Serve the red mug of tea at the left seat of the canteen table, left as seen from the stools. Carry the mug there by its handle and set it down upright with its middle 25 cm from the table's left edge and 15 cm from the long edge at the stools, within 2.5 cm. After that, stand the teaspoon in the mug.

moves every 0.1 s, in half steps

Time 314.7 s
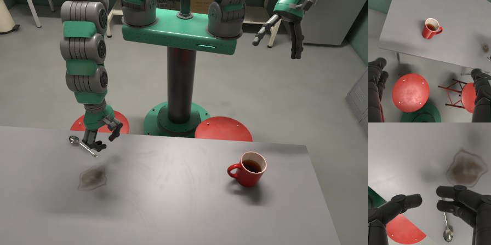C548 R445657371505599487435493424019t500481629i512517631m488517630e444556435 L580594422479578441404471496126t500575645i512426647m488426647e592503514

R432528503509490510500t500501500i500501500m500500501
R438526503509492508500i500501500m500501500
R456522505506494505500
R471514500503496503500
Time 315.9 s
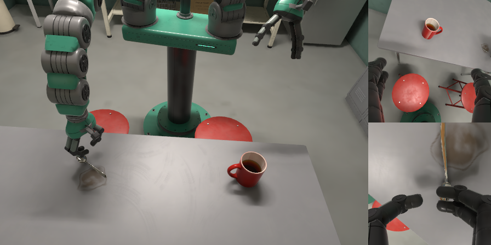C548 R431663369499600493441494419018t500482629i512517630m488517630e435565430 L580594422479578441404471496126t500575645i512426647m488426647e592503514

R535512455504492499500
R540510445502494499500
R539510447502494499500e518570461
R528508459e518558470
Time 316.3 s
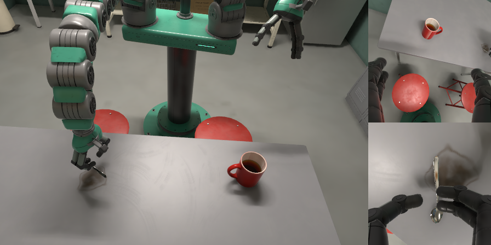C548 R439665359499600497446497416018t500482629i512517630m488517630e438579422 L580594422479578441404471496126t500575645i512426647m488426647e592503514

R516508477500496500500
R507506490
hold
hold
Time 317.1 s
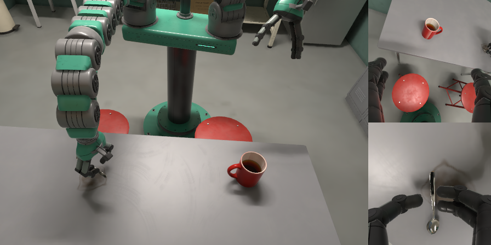C548 R442667355499600497446497416018t500482629i512517630m488517630e440587419 L580594422479578441404471496126t500575645i512426647m488426647e592503514

R508528485499506498500
R506528492
R505520496e511510495
R502518499e511496495
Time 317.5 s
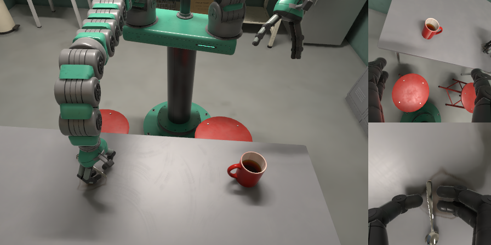C548 R443673353500600497444497417018t500482629i512517630m488517630e441595417 L580594422479578441404471496126t500575645i512426647m488426647e592503514

R500512500e510492497
R500504500e506492498
hold
R500500500
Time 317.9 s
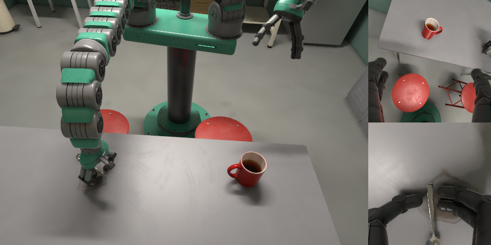C548 R443674353500600497444498417018t500482629i512517630m488517630e442593417 L580594422479578441404471496126t500575645i512426647m488426647e592503514

hold
hold
R500502500
R500502500502502501500
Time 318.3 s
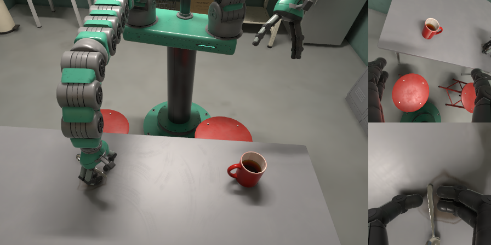C548 R443675353500600497444497417018t500482629i512517630m488517630e442593417 L580594422479578441404471496126t500575645i512426647m488426647e592503514

R500502500
R499502498500500500500
hold
hold
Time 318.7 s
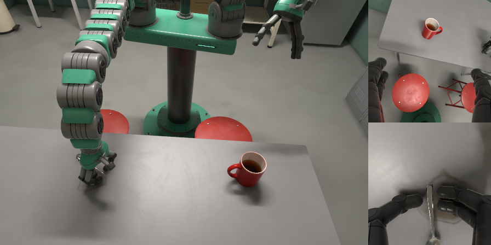C548 R443675353500600498444498417018t500482629i512517630m488517630e443595417 L580594422479578441404471496126t500575645i512426647m488426647e592503514

Rt500500501
R500502500
R500502500498498501500
Rt500499501
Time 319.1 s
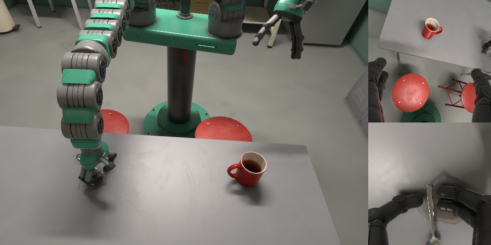C548 R443675353500600497444497417018t500483629i512517630m488517630e443594417 L580594422479578441404471496126t500575645i512426647m488426647e592503514

R500502500500500500500
hold
hold
R500504500
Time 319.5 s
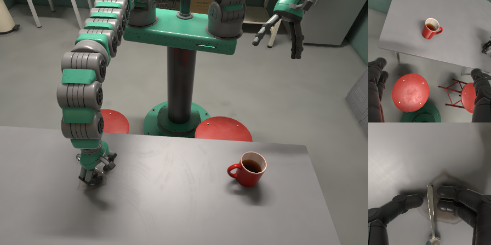C548 R443675353500600497444498417017t500483629i512517630m488517630e443594417 L580594422479578441404471496126t500575645i512426647m488426647e592503514

hold
Rt500498502
hold
hold
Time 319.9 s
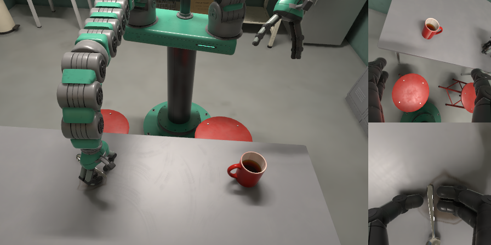C548 R443675353500600497444498417017t500483629i512517630m488517630e443594417 L580594422479578441404471496126t500575645i512426647m488426647e592503514

Rt500503501i500495500m500496500
Rt500504501
Rm500496501
Rt500503501i500495501m500496501
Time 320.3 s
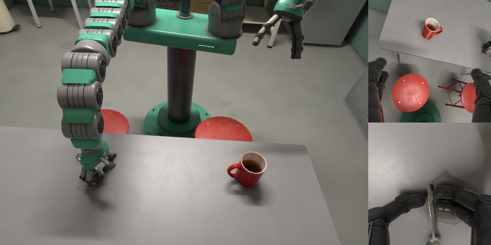C548 R443675353500600497444498417011t500486629i512513630m488514630e443594417 L580594422479578441404471496126t500575645i512426647m488426647e592503514

Rt500502501m500496501
R499502498500502500500t500503500i500495500m500495500
Rt500503500i500495500m500495500
R500504500t500499500i500497500m500499500
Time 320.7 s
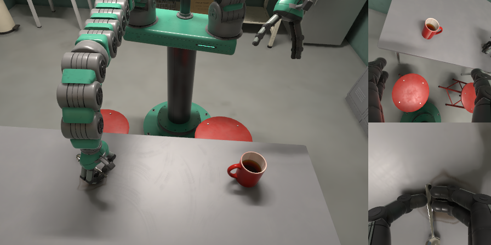C548 R443675353500600497443498418004t500488629i512509631m488509631e443595417 L580594422479578441404471496126t500575645i512426647m488426647e592503514

Rt500502498i500498498m500498498
hold
Rt500504498i500497498m500498499
Rt500503499i500497499
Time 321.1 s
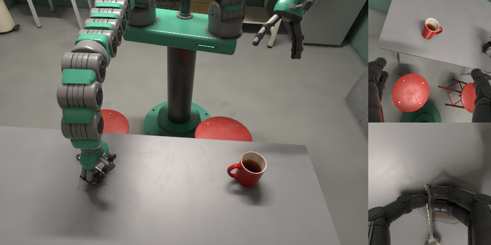C548 R443675353500600497443498418003t500488628i512508630m488509630e443594417 L580594422479578441404471496126t500575645i512426647m488426647e592503514

hold
hold
hold
hold
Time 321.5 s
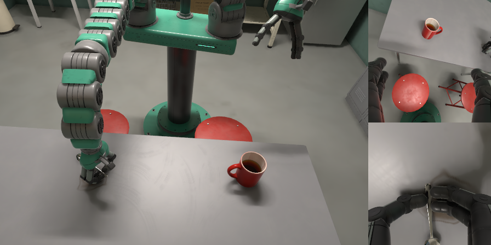C548 R443675353500600497443498418003t500488629i512508630m488509630e443594417 L580594422479578441404471496126t500575645i512426647m488426647e592503514

hold
hold
R500496500
R500492500
